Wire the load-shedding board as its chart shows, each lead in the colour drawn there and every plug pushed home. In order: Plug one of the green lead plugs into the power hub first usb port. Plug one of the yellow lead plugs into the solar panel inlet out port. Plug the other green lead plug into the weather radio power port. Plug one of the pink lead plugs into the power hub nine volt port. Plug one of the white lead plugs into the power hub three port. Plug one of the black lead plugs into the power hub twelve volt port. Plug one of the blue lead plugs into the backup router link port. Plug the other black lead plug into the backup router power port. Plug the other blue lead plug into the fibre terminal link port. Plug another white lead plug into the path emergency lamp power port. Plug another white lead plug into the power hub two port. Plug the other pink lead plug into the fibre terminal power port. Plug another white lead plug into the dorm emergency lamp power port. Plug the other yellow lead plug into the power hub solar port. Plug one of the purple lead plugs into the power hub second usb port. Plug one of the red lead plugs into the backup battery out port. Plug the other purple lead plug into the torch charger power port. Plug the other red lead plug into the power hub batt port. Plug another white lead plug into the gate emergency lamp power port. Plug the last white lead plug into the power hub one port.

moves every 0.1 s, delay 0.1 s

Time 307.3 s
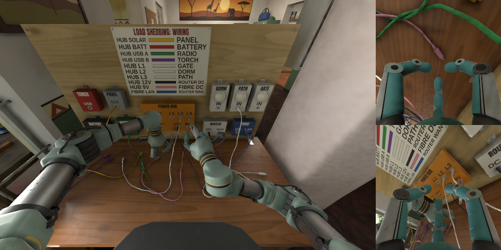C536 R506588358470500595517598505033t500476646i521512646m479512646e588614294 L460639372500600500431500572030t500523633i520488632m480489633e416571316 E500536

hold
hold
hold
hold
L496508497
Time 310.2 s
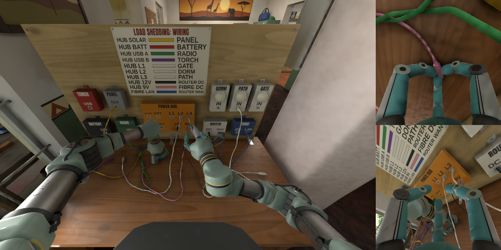C536 R506588358470500595517598505033t500476646i521512646m479512646e588614294 L456652372500600500427500568009t500515631i509493630m490493631e416579315 E500536

hold
hold
L500494498
L500488497
L500478495500496500500i499504499m504506497
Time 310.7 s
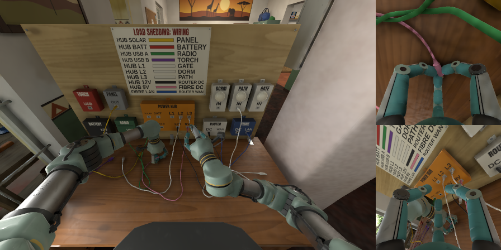C536 R506588358470500595517598505033t500476646i521512646m479512646e588614294 L457652371500600500427500568009t500515632i509494631m490493631e416578315 E500536

L500468493500491500500t500495497i501504499m502505497
L501456489500484500500e489469502
L501447486500478500500m502505497
L502441484500473501500t500494497i499504499
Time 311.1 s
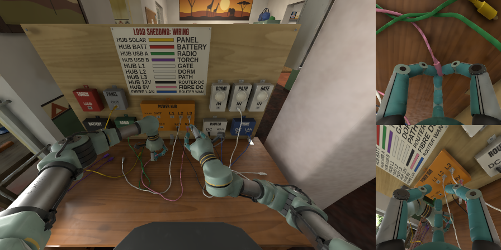C536 R506588358470500595517598505033t500476646i521512646m479512646e588614294 L457643369500600500421500562010t500515632i510494631m490493631e413573315 E500536

R499499498 L504440483499469500500t500493496i498504498m503506497
R492498494499499503500 L507443485499466500500i497505497m504506496
R483497489497497506500 L509448487499464500500t500492495m504507496
R472496482496495511500 L511455489500464500500
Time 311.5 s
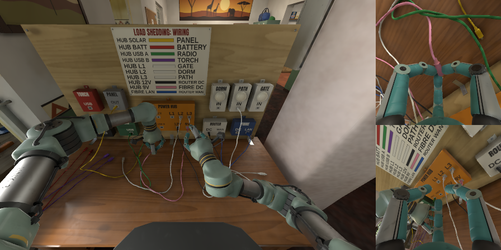C536 R504588357469500595515599505033t500476646i521512646m479512646e586615294 L458621364500600501403500526009t500515632i509494631m490494631e408554314 E500536

R463496477494494514500 L512460491500463500500
R455496472493494517500 L513463492500463500500
R450498471493493518500 L513465493500464500500
R452504475494494516500 L512467493500466500500
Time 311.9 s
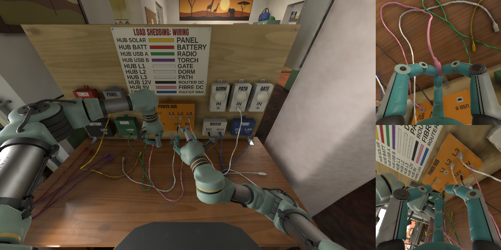C536 R491587349463501593498600498033t500476646i521512646m479512646e571622293 L462608361499600501402500482009t500515632i509494631m490494631e410541314 E500536

R457511481496495512500 L511470493500469500500
R468515489497497507500 L509475494499475500500i498505498
R479516495 L508481495499481500500
R489511498
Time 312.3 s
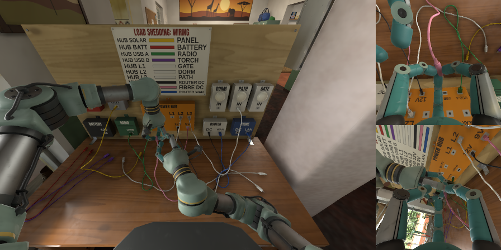C536 R477591343458500591485599493033t500476646i521512646m479512646e561627289 L466598360499600500414500450009t500515632i509494631m490494631e413532313 E500536

L503494498500495500500
Li499505498m503507497
hold
R501499499
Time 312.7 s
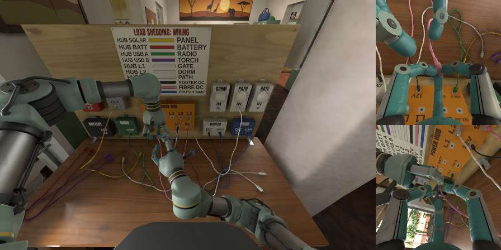C536 R475593343458501591485599492033t500476646i521512646m479512646e560627288 L466596359499600500417499444009t500515632i509494631m490494631e413531313 E500536

hold
hold
hold
R502499499 L500499499
hold
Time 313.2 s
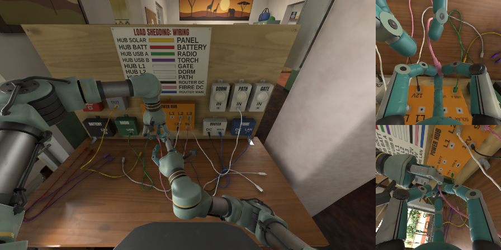C536 R475593343458501591485599492033t500476646i521512646m479512646e561627288 L466596359499600500417499444009t500515632i509494631m490494632e413531313 E500536

hold
R501498499
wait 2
R495502503502501501500t500504500i497498500m504498500
R489505508503501502500
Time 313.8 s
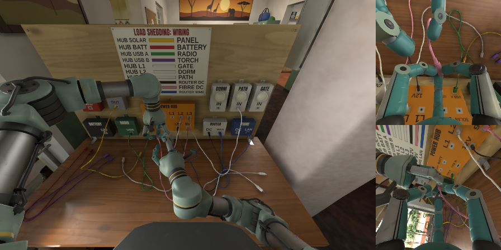C536 R475593344458500591484599493031t500476646i520512646m480512646e561627289 L466597359499600500417499444009t500515632i509494631m490494632e413531313 E500536

R486506512504501502500t500504500m504498500
R486504514t500504500i497498500m504498500
R489502514i497498500
R492500512t500502499i498498499m503498499
